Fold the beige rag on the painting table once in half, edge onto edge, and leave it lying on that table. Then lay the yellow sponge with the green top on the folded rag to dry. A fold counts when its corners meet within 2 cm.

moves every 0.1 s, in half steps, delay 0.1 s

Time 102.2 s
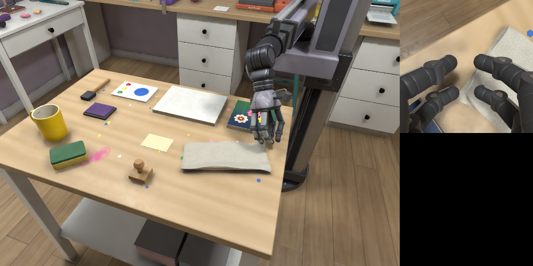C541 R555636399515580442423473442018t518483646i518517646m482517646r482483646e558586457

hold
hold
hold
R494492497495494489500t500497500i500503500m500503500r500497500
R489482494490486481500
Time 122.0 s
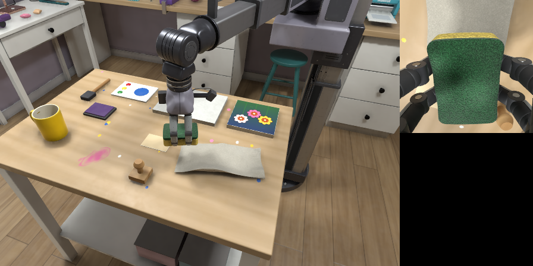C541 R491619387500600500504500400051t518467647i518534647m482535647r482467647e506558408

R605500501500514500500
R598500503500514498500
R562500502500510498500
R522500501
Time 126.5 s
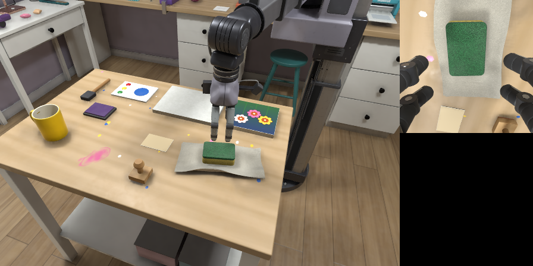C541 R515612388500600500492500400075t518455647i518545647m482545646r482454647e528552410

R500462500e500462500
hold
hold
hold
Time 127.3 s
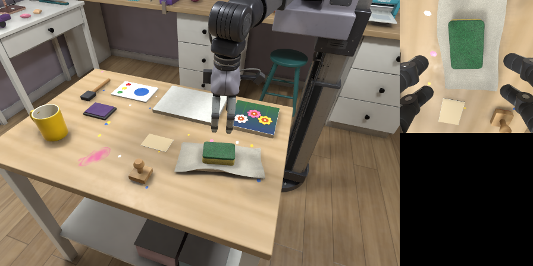C541 R515606388500600500492500400075t518455647i518545647m482545646r482454647e528544410

hold
hold
hold
hold
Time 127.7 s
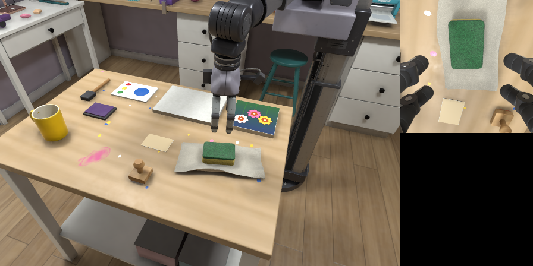C541 R515606388500600500492500400075t518455647i518545647m482545646r482454647e528544410

done
